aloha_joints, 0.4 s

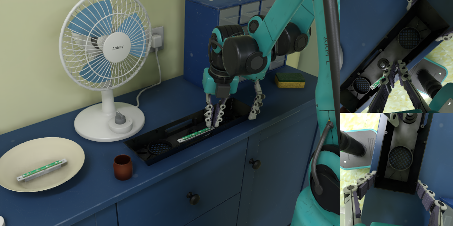R joints 26 28 157 14 92 -97, 406 -290 23, 8 23 -97, 95 -32 0, 100. L joints -40 29 145 -1 79 -11, 422 -147 52, 15 -11 -98, -78 -62 -5, 8. Torso joints 114. Camera 37 644 599, 48 -71 -52, -83 -56 0
[-0.700, 0.502, 2.523, -0.012, 1.382, -0.200, 0.07, 0.447, 0.486, 2.743, 0.247, 1.597, -1.686, 0.86, 0.114]

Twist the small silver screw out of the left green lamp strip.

[-0.700, 0.509, 2.524, -0.013, 1.388, -0.206, 0.00, 0.446, 0.485, 2.741, 0.245, 1.597, -1.685, 0.82, 0.114]
